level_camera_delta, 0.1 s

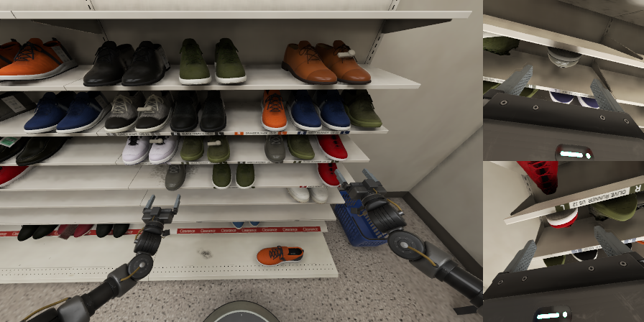R 462 487 470, -3 0 100, -100 0 -3, 110. L -359 640 451, -3 0 100, -100 -1 -3, 110. Base. Head 0 42. Camera 1374, 0 67 74, 100 0 0

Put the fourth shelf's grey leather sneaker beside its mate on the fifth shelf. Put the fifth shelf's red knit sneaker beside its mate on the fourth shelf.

R500499512500500500501 L499500509 B500500500 E500500
